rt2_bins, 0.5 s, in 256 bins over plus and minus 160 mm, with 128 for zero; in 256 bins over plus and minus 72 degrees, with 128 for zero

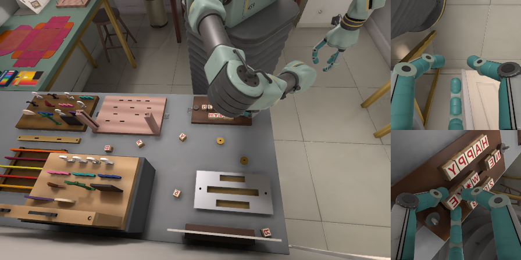R 272 -235 40, -50 -39 -77, -86 31 40, 24, tips 0 -21 146, 15 9 146, -18 11 147. L 380 120 109, 0 0 -100, 25 97 0, 39, tips 0 27 147, 24 -13 147, -23 -14 147. Base. Camera 524 -612 640, -41 27 -87, 64 77 -7

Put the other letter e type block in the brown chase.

0 121 123 126 125 125 128 240 128 128 128 128 128 128 129 128 127 128 128 128 128 128 128 187 128 128 128 128 128 128 128 128 128 128 128 128
